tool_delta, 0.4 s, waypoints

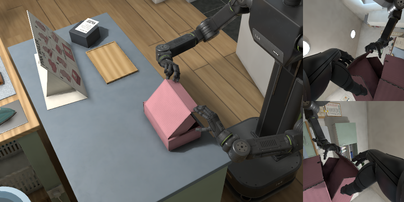R 31 1098 1082, -16 34 -93, 50 -78 -38, 67, tips 13 1 105, 21 83 105, 5 78 105, -8 34 55, -17 33 50. L 130 1103 879, -83 34 45, -2 78 -62, 73, tips 13 3 105, 18 -83 105, 4 -82 105, -10 -82 102, -23 -82 89. Base. Camera 2089, -4 75 66, 100 5 0

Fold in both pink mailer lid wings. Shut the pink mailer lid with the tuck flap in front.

R478516467522509513483t500512500i500492501m500490500r500500499l500500499 L500499501500500500499t501499500i500501500m500501500r500500500l500500500 B500500500
